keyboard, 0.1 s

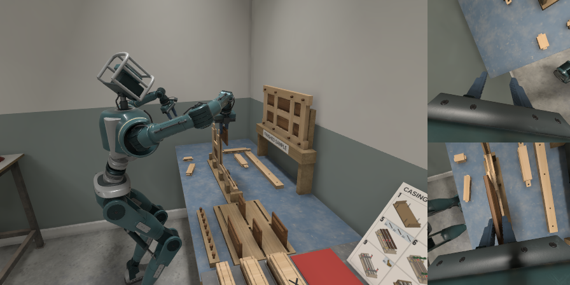R 42 385 1287, -7 95 31, 98 0 22, 16. L -308 404 1747, 32 90 29, -40 40 -82, 50. Base. Camera 692, -1 33 94, 100 3 0

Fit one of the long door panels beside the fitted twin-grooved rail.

R> f4 x16
